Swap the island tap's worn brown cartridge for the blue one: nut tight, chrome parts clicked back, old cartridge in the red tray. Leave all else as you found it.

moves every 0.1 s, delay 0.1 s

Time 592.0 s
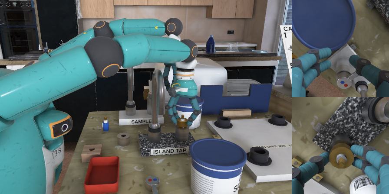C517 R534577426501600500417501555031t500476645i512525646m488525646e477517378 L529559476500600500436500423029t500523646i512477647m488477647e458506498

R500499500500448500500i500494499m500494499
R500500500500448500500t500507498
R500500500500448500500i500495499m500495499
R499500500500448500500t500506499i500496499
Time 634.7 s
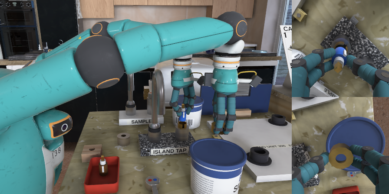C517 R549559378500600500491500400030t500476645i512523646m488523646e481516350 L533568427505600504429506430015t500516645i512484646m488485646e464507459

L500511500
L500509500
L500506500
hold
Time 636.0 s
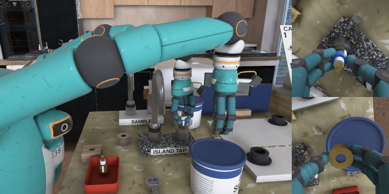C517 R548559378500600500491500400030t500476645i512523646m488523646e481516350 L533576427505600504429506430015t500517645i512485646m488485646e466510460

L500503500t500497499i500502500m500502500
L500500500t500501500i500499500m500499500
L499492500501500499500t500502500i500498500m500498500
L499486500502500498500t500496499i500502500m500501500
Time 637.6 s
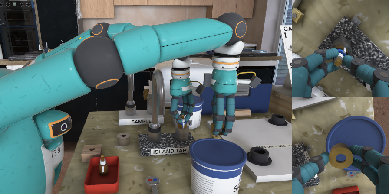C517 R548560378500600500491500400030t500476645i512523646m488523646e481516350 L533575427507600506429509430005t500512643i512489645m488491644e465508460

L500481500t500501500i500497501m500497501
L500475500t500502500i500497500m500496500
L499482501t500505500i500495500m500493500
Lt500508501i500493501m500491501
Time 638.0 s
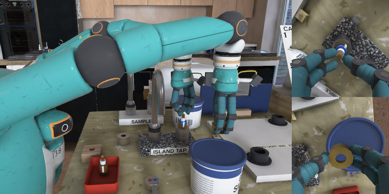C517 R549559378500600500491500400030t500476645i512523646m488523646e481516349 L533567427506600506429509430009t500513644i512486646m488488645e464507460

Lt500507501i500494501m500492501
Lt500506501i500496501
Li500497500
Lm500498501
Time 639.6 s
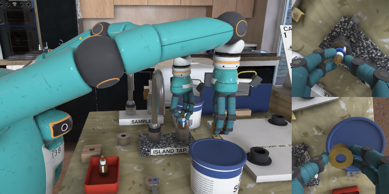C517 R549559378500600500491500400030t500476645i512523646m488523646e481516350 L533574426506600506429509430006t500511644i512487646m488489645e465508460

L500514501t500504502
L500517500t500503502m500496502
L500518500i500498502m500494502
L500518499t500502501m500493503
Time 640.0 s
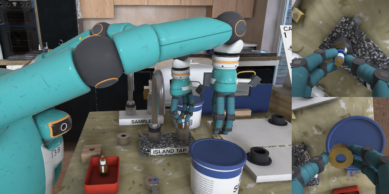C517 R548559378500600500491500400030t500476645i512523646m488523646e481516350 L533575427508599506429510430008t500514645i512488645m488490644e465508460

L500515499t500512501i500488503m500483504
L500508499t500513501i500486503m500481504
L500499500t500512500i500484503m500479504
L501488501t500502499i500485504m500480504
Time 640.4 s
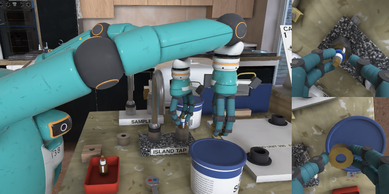C517 R549560378499600500491500400030t500476645i512523646m488523646e482517350 L532576426506600507429509430031t500526646i512478647m488477647e465509460

L500477501t500497500i500497501m500495501
L498477500t500496500i500504499m500505499
L499488500m500508499
L501497499i500504499m500506499
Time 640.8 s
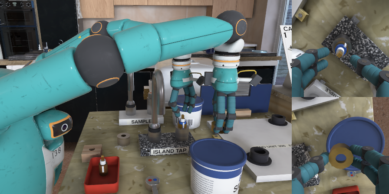C517 R548559378500600500491500400030t500476645i512523646m488523646e481516350 L532567427506600506429509430031t500523646i512476647m488475647e464507460

L501501500
hold
hold
L500491500500499500500m500501500
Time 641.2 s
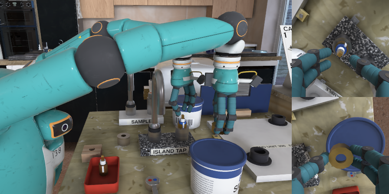C517 R549559378500600500491500400030t500476645i512523646m488523646e481516350 L533567427506600506429509430029t500523646i512478647m488477647e464507460

L501480500t500504500i500496500m500497500
L500467499499496500500t500512500i500488500m500488500
L499458500499493500500t500516500i500484500m500484500
L496452504499490500500
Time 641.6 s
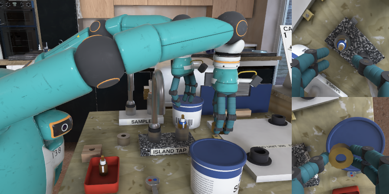C517 R549559378500600500491500400030t500476645i512523646m488523646e481516350 L533553427506600505433508426048t500533646i512468647m488468647e463506456

L491454508499489501500
L484467514499490501500e487478509
L478483518499491500500e479464528
R499500502500501500500 L474490522499492500500e475463535
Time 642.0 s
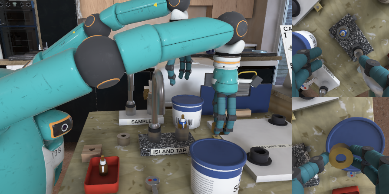C517 R549559378500600500491500400030t500476645i512523646m488523646e481516350 L526539432505600505445507417061t500540646i512462647m488462647e457496460

R497500510500502500500 L468495524499491501500e473469541
R495501518500503500500 L461499525499490501500e470473548
R491500531500504500500 L454498518499490501500e468476545
R486501543500506500500 L448500507499489501500e470482538
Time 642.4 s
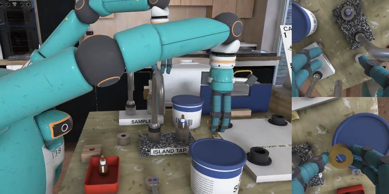C517 R546559386500600500487500401030t500476645i512523646m488523646e481515353 L509537441504600503458505409061t500540646i512461647m488461647e444484479

R484503551500508500500 L448504493499488501500e476490529
R484499554501509499500 L450502481498488501500e478489516
R484504554500509500500 L457517478499488502500e491497510
R484501554500508500500 L465529479499487501500e495499507
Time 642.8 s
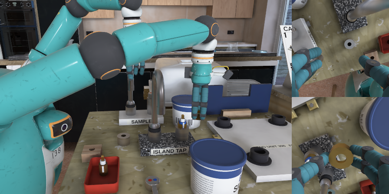C517 R539560409500600500474500403030t500476645i512523646m488523646e480515366 L488540435503600503475503403061t500540646i512461647m488461647e435480488

R486502549500507500500 L478543487498487502500
R488505539500506500500 L490551495498488502500
R493510525501504500500 L498555498499489501500
R497516512 L500555499499490501500e515508493
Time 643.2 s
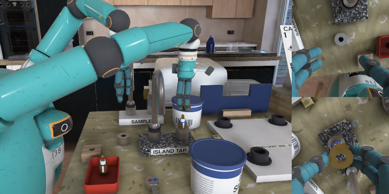C517 R534562426500600500466500406030t500476645i512523646m488523646e477518379 L482561432502600501493501400061t500540646i512461647m488461647e438482489

R499513503 L500552499499490501500e515508491
R500505500 L500548500499491500500e515509491
L500539500499493500500e514509492
L500526500499495500500e509506494
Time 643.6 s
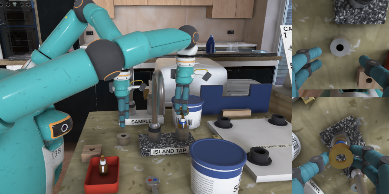C517 R534566427500600501466501406030t500476645i512523646m488523646e478519378 L482582432500600500506500400061t500540646i512461647m488461647e445486485

L500513500
L500504500500499500500
L500501500
hold
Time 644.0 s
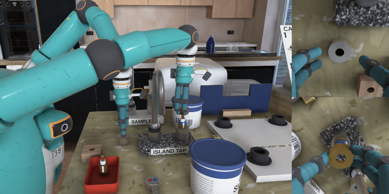C517 R534566427500600501466501406030t500476645i512523646m488523646e478519379 L482585432500600500509500400061t500540646i512461647m488461647e446487484

hold
R500507500
R500516500
R501519499 L500500500
R501516499500499501500
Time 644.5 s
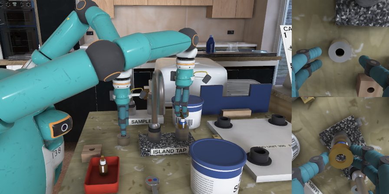C517 R534570427500600501466501406030t500476645i512523646m488523646e479520376 L482585432500600500509500400061t500540646i512461647m488461647e446487484

R500511500501487501500
R499506501501473500500
R499503500500462500500
R499504500500456500500
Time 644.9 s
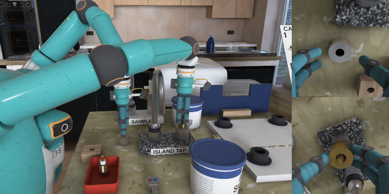C517 R534574427499600501493501400030t500476645i512523646m488523646e480522375 L482585432500600500509500400061t500540646i512461647m488461647e446487484

R500505500500466500500
R500506500500482500500
R500504500
R500502500500499500500
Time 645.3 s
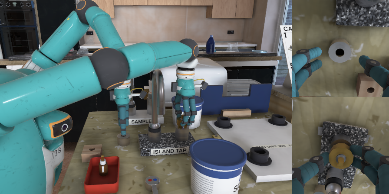C517 R534576427499600501533501405030t500476645i512523646m488523646e481524375 L482585432500600500509500400061t500540646i512461647m488461647e446487484

hold
hold
Re499497501
hold
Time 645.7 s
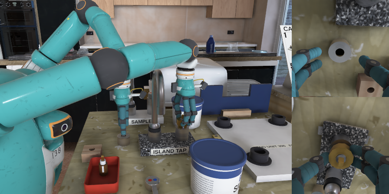C517 R534576427499600501534501406030t500476645i512523646m488523646e480523375 L482585432500600500509500400061t500540646i512461647m488461647e446487484

Re497494503
hold
hold
hold
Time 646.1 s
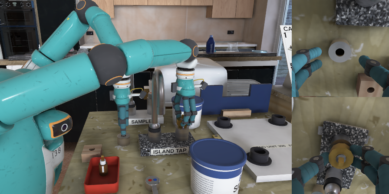C517 R534576427499600501534501406030t500476645i512523646m488523646e479521376 L482585432500600500509500400061t500540646i512461647m488461647e446487484

R500502500500511500500
R501502500500525500500
R501502500500540501500e497496504
R501502500499550500500
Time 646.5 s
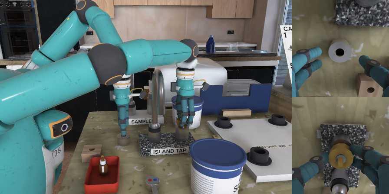C517 R534576427499600501501501400030t500476645i512523646m488523646e479520377 L482585432500600500509500400061t500540646i512461647m488461647e446487484

R501502500499555500500
R501502499499557500500
R501502499499557500500
R501502499499557500500
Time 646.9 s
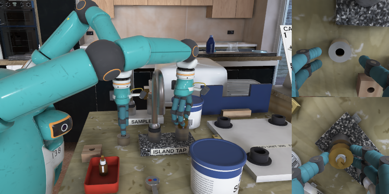C517 R534576427500600501427500431030t500476645i512523646m488523646e478519378 L482585432500600500509500400061t500540646i512461647m488461647e446487484

R501502499499557500500
R501501499499557500500
R501501499500556500500
R501501499500556500500
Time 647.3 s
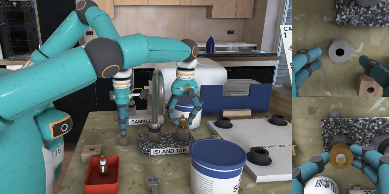C517 R534576427500600500400500497030t500476645i512523646m488523646e477518379 L482585432500600500509500400061t500540646i512461647m488461647e446487484

R500501499499557500500e496496506
R500501499499554500500t500515495i500488496m500488496
R500501499499544500500t500505499i500496499m500496499
R500501499500532501500t500499500i500501500m500501500
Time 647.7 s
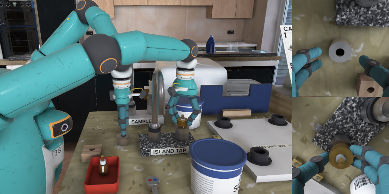C517 R534576427500600500434500575031t500475645i512523646m488524646e476516380 L482585432500600500509500400061t500540646i512461647m488461647e446487484

R500501499500517501500t500498500i500502500m500502500
R500501499500506500500t500497500i500503500m500503500
Rt500496500i500504500m500503500
R501500500t500496500i500504500m500503500
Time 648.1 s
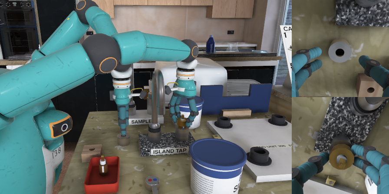C517 R534576426499600500446500584038t500472646i512527647m488528647e476516380 L482585432500600500509500400061t500540646i512461647m488461647e446487484

Rm500503500
Rm500501500
R500500500500497500500
R500500500500488500500
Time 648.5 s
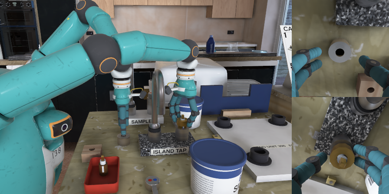C517 R534576426500600500446500584043t500470646i512529647m488530647e476516380 L482585432500600500509500400061t500540646i512461647m488461647e446487484

R500500500500476500500
R500501501500462500500
R500501501501451500500
R500500500501446500500
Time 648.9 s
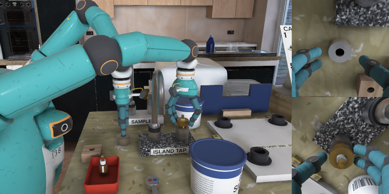C517 R534577427500600500410500544043t500469646i512530647m488530647e477517379 L482585432500600500509500400061t500540646i512461647m488461647e446487484

R500500500500445500500
R500500500500445500500
R500501501500445500500
R500500501501445500500
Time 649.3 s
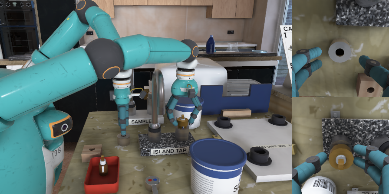C517 R534576427500600500404500473043t500469646i512530647m488530647e478518378 L482585432500600500509500400061t500540646i512461647m488461647e446487484

R500500501501444500500
R500500500500444500500
R499501500500445500500
R499501501501445500500e501500498
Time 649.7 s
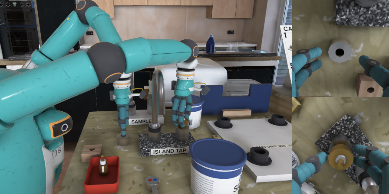C517 R534576427500600500465500406043t500469646i512530647m488530647e479521376 L482585432500600500509500400061t500540646i512461647m488461647e446487484

R499500500501447500500t500504500i500496500m500496500
R500499500500456500500t500505500i500495500m500495500
R500500500500470500500t500505500i500495500m500495500
R500501500500495500500t500507498i500495499m500495499
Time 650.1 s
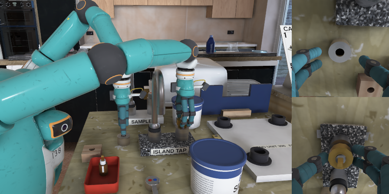C517 R534576427499600500528501404035t500473646i512526647m488525647e479521376 L482585432500600500509500400061t500540646i512461647m488461647e446487484

R500500500500518500500t500513496i500491498m500491498
R500500500500537500500t500512496i500492498m500492498
R501500499500550499500i500492498m500491498
R501500499500555500500t500510497m500492498
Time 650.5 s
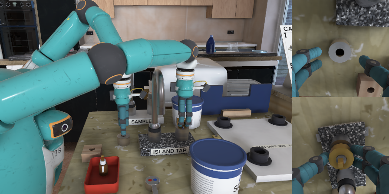C517 R534577427500600501480501402032t500475645i512524646m488524646e479520376 L482585432500600500509500400061t500540646i512461647m488461647e446487484

R501500499500555500500i500493498m500493498
R501500499499555500500t500509498i500494499
R501500499499556500500t500508498m500494499e495495505
R500500499500556500500i500495499
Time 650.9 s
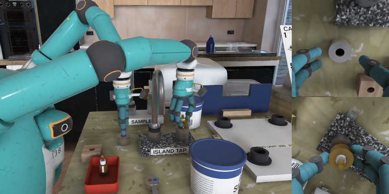C517 R534577427500600500414500449032t500475645i512524646m488524646e478519377 L482585432500600500509500400061t500540646i512461647m488461647e446487484

R500500499500555500500t500507498
R500500499500555500500m500495499
R500500499500556500500t500506499i500496499
R500500499500556500500
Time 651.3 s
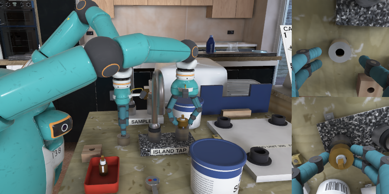C517 R534577427500600500404500529033t500475645i512525647m488525647e477517378 L482585432500600500509500400061t500540646i512461647m488461647e446487484

R500500499499553500500t500504499i500497499m500496499
R500500499499544500500t500501500i500499500m500499500
R500500499500532500500t500499500i500501500m500501500
R500500500500517500500t500498500i500502500m500502500
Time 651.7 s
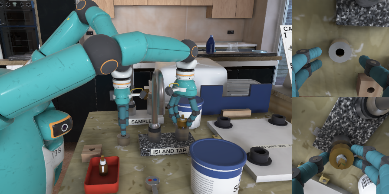C517 R534577426500600500442500581034t500474646i512526647m488526647e476516379 L482585432500600500509500400061t500540646i512461647m488461647e446487484

Rt500497500i500503500m500503500
Rt500496500i500503500
Rt500498500m500502500
R500500500500498500500t500498500
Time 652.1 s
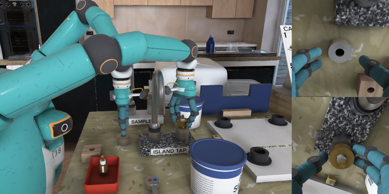C517 R534577426500600500446500584041t500470646i512529647m488529647e476516380 L482585432500600500509500400061t500540646i512461647m488461647e446487484

R500500500500488500500
R500500500500476500500
R500500500500462500500e500499499
R501500500500451500500
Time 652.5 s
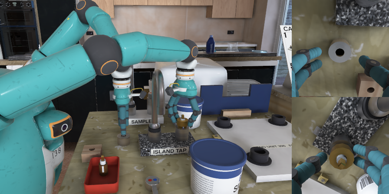C517 R534577426500600500426500568042t500469646i512529647m488529647e476516379 L482585432500600500509500400061t500540646i512461647m488461647e446487484

R500500501500446500500
R500500501501445500500
R500500500501445500500
R500500500500445500500
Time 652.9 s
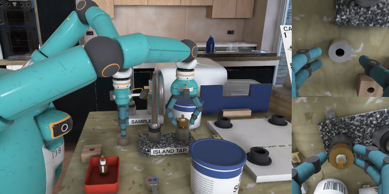C517 R534576427501600501401501483042t500469646i512529647m488529647e478517377 L482585432500600500509500400061t500540646i512461647m488461647e446487484

R500500501500444500500
R500500501500444500500
R499501500500445500500
R499500500500445500500e501502500
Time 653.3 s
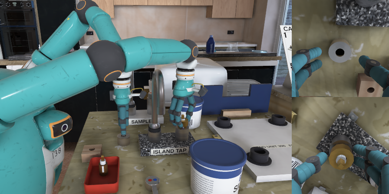C517 R534577427500600500446501416042t500469646i512529647m488529647e479520376 L482585432500600500509500400061t500540646i512461647m488461647e446487484

R500499501500445500500
R499500501500447500500t500505500i500495500m500495500
R499502500500456500500t500505499i500496499m500496499
R500500499500470500500t500516496i500488497m500487497
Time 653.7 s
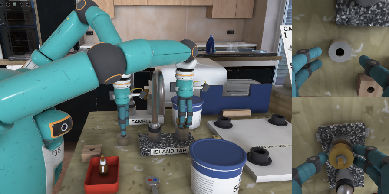C517 R534577427500600500519500402036t500473646i512526647m488526647e479521376 L482585432500600500509500400061t500540646i512461647m488461647e446487484

R500499500500495500500t500505499i500496499m500496499
R500500500500518500500t500509497i500493498m500493498
R501499500500537500500t500513496i500491498m500491498
R501500499500550500500t500512496i500492498m500491498
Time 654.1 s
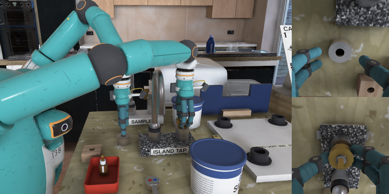C517 R534577427500600501510501400031t500475645i512524646m488524646e479521376 L482585432500600500509500400061t500540646i512461647m488461647e446487484

R501499499500555500500
R501499499500555500500t500510497m500492498e497493503
R501500499500555500500t500509498i500494499m500493499
R500500499500556500500t500508498i500495499m500494499
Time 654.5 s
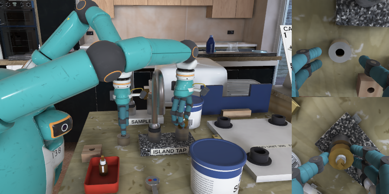C517 R534577427500600501427500432031t500475645i512524646m488524646e478519377 L482585432500600500509500400061t500540646i512461647m488461647e446487484

R500500499500556500500
R501500499499555500500t500507498i500496499m500495498
R501500499499555500500t500506499m500496499
R500500499500556500500t500505499i500497500
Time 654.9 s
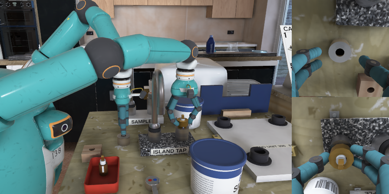C517 R534577427500600500400500508032t500475645i512524646m488524646e477518378 L482585432500600500509500400061t500540646i512461647m488461647e446487484

R500500499500556499500
R500500499500553500500t500503499i500497499m500497499
R500500499500543500500t500501500i500499500m500499500e496496506
R500500499500532500500t500499500i500501500m500501500
